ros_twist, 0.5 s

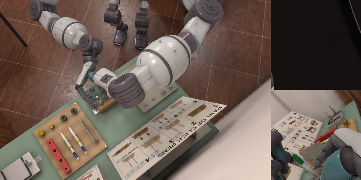R 879 24 874, 66 71 -25, 73 -68 0, 13, tips 22 35 153, 23 82 155, 9 54 93. L 851 75 956, 1 0 -100, 48 88 0, 28, tips 22 -36 153, 33 -87 154, 9 -81 155. Base. Camera 1156 226 1838, -34 -5 -94, -17 99 0

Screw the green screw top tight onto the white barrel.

right_twist: {linear: {x: 0.000, y: 0.000, z: 0.000}, angular: {x: 0.00, y: 0.00, z: 0.00}}
right_gripper: {position: 0.014}
right_thumb: {thumb_x: 0.000, thumb_y: 0.000, thumb_z: 0.000}
right_index: {index_x: 0.000, index_y: 0.000, index_z: 0.000}
right_middle: {middle_x: 0.000, middle_y: 0.000, middle_z: 0.000}
left_twist: {linear: {x: 0.006, y: -0.015, z: 0.048}, angular: {x: 0.00, y: 0.01, z: 1.20}}
left_gripper: {position: 0.024}
left_thumb: {thumb_x: 0.000, thumb_y: 0.000, thumb_z: 0.000}
left_index: {index_x: 0.000, index_y: 0.009, index_z: 0.000}
left_middle: {middle_x: 0.000, middle_y: 0.000, middle_z: 0.000}
cmd_vel: {linear: {x: 0.000, y: 0.000}, angular: {z: 0.000}}
